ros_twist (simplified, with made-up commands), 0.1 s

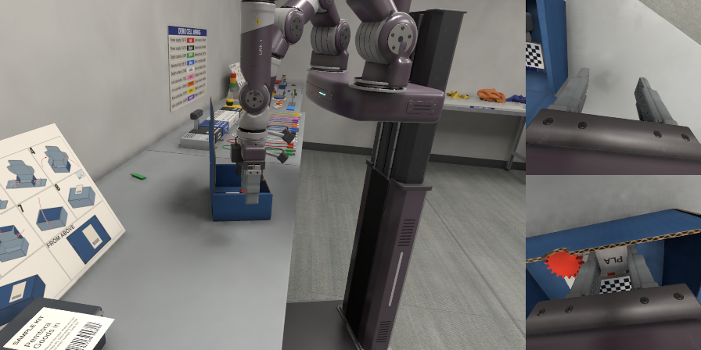R 322 37 30, -2 0 -100, -2 100 0, 39. L 355 229 136, -1 0 -100, -3 100 0, 67. Base. Camera 463 995 478, -16 -92 -36, -99 15 6

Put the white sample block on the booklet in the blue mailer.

right_twist: {linear: {x: -0.002, y: 0.000, z: -0.009}, angular: {x: 0.00, y: 0.00, z: 0.00}}
right_gripper: {position: 0.031}
left_twist: {linear: {x: 0.000, y: 0.000, z: 0.000}, angular: {x: 0.00, y: 0.00, z: 0.00}}
left_gripper: {position: 0.067}
cmd_vel: {linear: {x: 0.000, y: 0.000}, angular: {z: 0.00}}
